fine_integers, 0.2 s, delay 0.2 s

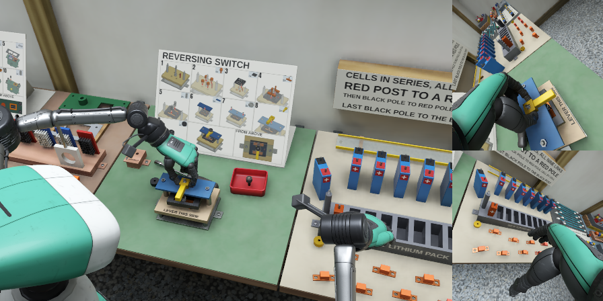R 534 -308 1069, 0 0 -100, 100 0 0, 96, tips 15 -12 123, 21 106 124, 4 106 125, -13 107 122, -28 104 102. L 501 175 964, -1 -3 -100, -43 90 -2, 13, tips 17 -27 124, 16 -64 125, 7 -45 63, -10 -43 56, -22 -42 51. Base. Camera -41 -550 1926, 50 52 -69, 68 -73 -5
53448,-30847,106880,-22212,-22209,5,9600,1494,-1202,12307,2112,10564,12424,394,10633,12532,-1255,10668,12163,-2816,10436,10223,50120,17500,96443,6950,-30498,413,1322,1663,-2660,12367,1596,-6439,12541,677,-4526,6293,-1028,-4267,5551,-2204,-4216,5067,0,0,0

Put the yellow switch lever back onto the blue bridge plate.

53477,-30848,106874,-22212,-22209,9,9600,1492,-1201,12307,2112,10562,12425,393,10631,12533,-1256,10666,12163,-2816,10434,10224,50124,17515,96334,6946,-30493,406,3001,1459,-1453,12464,1549,-7653,12538,628,-4356,7141,-1026,-4100,6072,-2112,-3893,5587,-1,8,3
